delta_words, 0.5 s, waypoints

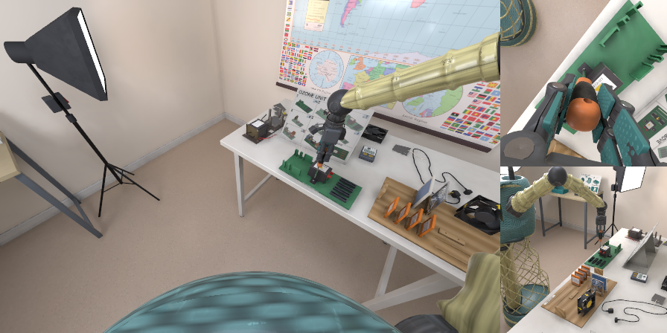R 310 531 590, 2 100 0, 29 -1 96, 31. Camera 730, 0 72 70, 100 0 0

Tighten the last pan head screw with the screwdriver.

R right 2 down 3 near 1 tipnear 1 cw 60 close 9
